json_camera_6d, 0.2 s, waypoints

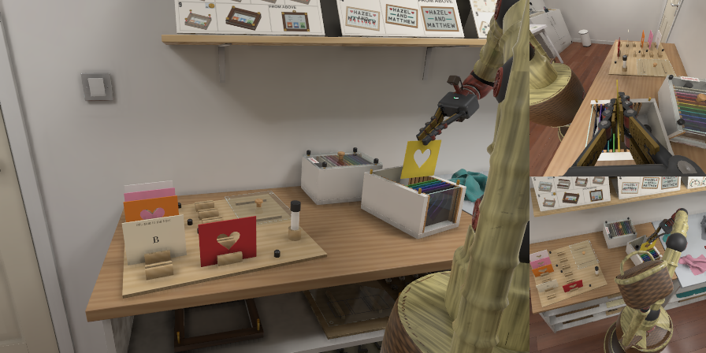R 469 -111 1022, -72 68 -14, -45 -30 84, 2. Base. Camera 487, 0 -95 -32
{"arm": {"position": [0.469, -0.111, 1.022], "rotation": [-0.534, -0.666, -0.520, -0.448, -0.299, 0.843], "gripper": 0.002}, "base": [0.000, 0.000, 0.000]}

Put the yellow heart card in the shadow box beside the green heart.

{"arm": {"position": [0.469, -0.106, 1.023], "rotation": [-0.534, -0.665, -0.522, -0.446, -0.303, 0.842], "gripper": 0.000}, "base": [0.001, 0.000, 0.001]}
